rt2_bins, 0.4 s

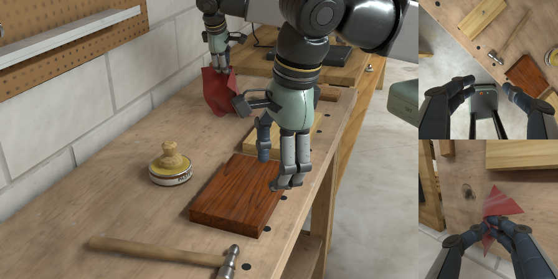R 513 -576 179, -27 -33 -91, 57 71 -43, 0, tips 0 -7 145, 12 6 146, -12 4 147. L 706 111 265, 10 -17 -98, -3 -98 17, 47, tips 0 33 146, 12 -31 147, -12 -31 147. Camera 969 612 615, -28 -84 -47, -94 34 -5

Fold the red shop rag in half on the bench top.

0 125 127 168 163 82 115 255 128 128 128 128 128 128 128 128 128 127 64 109 106 105 81 155 128 128 128 128 128 128 128 128 128
